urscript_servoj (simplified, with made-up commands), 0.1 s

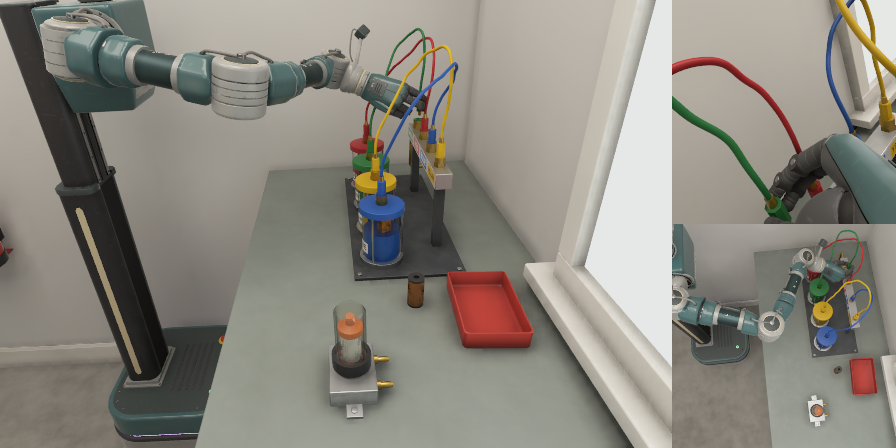R joints 79 21 -90 84 14 -75 157, 746 -2 1063, 74 42 -52, 49 -87 1, 10, tips 16 34 124, 24 59 125, 7 59 125, -10 43 56, -22 42 51. Torso joints 744. Base. Camera 539 -1080 1356, 0 87 -49, 100 -2 -5
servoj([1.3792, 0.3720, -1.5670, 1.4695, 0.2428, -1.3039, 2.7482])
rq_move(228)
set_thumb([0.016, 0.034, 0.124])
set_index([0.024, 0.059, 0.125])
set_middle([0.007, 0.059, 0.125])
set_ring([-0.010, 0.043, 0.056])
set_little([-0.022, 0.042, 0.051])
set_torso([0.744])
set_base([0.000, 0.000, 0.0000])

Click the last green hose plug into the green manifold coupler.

servoj([1.3779, 0.3747, -1.5668, 1.4695, 0.2425, -1.3017, 2.7474])
rq_move(255)
set_thumb([0.018, 0.059, 0.114])
set_index([0.021, 0.046, 0.121])
set_middle([0.005, 0.047, 0.119])
set_ring([-0.010, 0.044, 0.055])
set_little([-0.021, 0.041, 0.051])
set_base([0.000, 0.000, -0.0001])
